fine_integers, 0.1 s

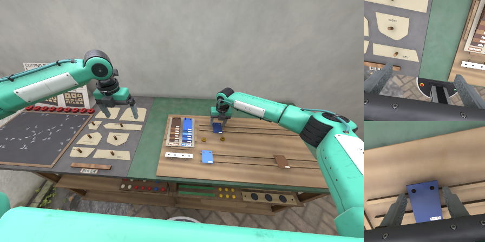R 690 -172 852, 0 -1 -100, 0 -100 1, 64. L 509 286 1073, 0 0 -100, 0 -100 0, 110. Base. Camera 136 7 1449, 69 5 -72, 7 -100 0
69034,-17206,85234,31353,40,35,6434,50879,28565,107314,31411,3,-29,11000,0,0,0

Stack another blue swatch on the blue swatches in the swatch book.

69060,-17245,85219,31345,40,14,4234,50873,28541,107321,31417,3,-34,11000,18,24,2
